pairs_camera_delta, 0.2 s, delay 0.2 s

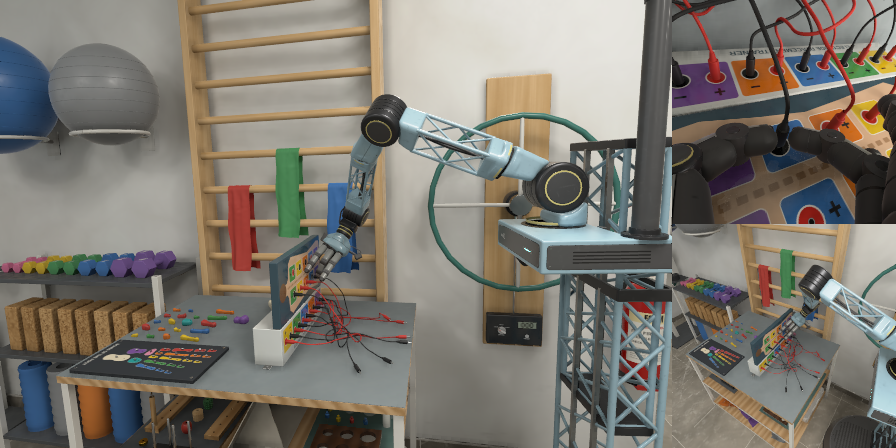R -63 191 1540, -50 84 -21, -6 -28 -96, 9, tips 0 -18 158, 30 95 176, 0 14 162, -30 93 177. Camera 1394, -4 -99 -15

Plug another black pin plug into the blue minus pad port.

position x=+2 y=+3 z=-3 rotation rx=+0.0 ry=+0.7 rz=-0.6 grip=+6 thumb thumb_x=+0 thumb_y=-3 thumb_z=+0 index index_x=+0 index_y=+25 index_z=-16 middle middle_x=+0 middle_y=+5 middle_z=-1 ring ring_x=+0 ring_y=+32 ring_z=-21
